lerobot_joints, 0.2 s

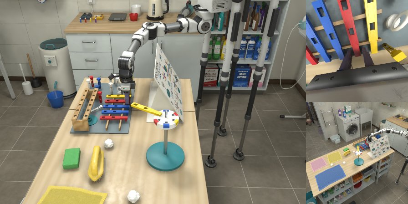R joints 1 91 -100 61 -84 82 77, 813 321 903, 0 0 -100, -30 -95 0, 32. Torso joints 688. Base. Camera 1022 1557 1741, -23 -79 -57, -96 28 -1
{"j1.pos": 0.7, "j2.pos": 91.4, "j3.pos": -99.7, "j4.pos": 60.7, "j5.pos": -84.3, "j6.pos": 82.1, "j7.pos": 77.1, "grip.pos": 29, "t1.pos": 687.9, "forward.pos": 0.0, "left.pos": 0.0, "turn_left.pos": 0.0}

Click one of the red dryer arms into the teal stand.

{"j1.pos": 0.7, "j2.pos": 91.3, "j3.pos": -99.7, "j4.pos": 60.7, "j5.pos": -84.4, "j6.pos": 82.0, "j7.pos": 77.1, "grip.pos": 29, "t1.pos": 688.0, "forward.pos": 0.1, "left.pos": 0.1, "turn_left.pos": 0.0}
